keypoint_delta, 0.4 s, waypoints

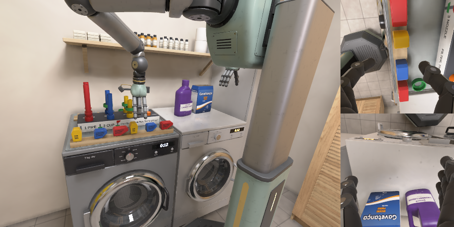R 409 107 1083, 0 100 0, -81 0 -58, 126, tips 0 -75 145, 23 74 147, 0 74 147, -23 74 147. L -153 250 796, -5 100 6, -31 -8 95, 70, tips 0 45 145, 23 -103 129, 0 -43 146, -23 -102 129. Base. Camera 409, 2 30 95, 100 -6 0

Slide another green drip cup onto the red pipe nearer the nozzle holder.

R500500500500500500500500500 L500500500499500505501501496t500500500i500500500m500500500r500501501 B495525427
